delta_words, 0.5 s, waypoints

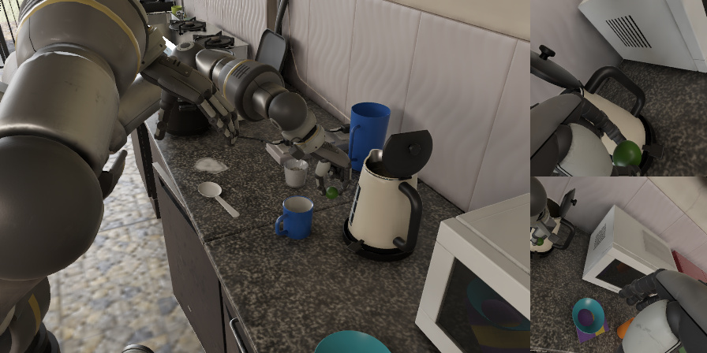R -97 275 550, 0 100 0, 100 0 -1, 81, tips 13 -10 103, 18 89 104, 3 90 105, -11 90 102, -24 88 86. L 138 520 771, -1 100 0, -100 -1 -7, 13, tips 13 -21 104, 13 -55 105, 6 -37 53, -9 -35 47, -18 -35 43. Camera 1563, 0 53 85, 100 1 0

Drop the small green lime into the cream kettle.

R right 0 L right 69 up 51 away 86 ccw 3 close 13t501488497i501512497m500500500r500500500l500500500
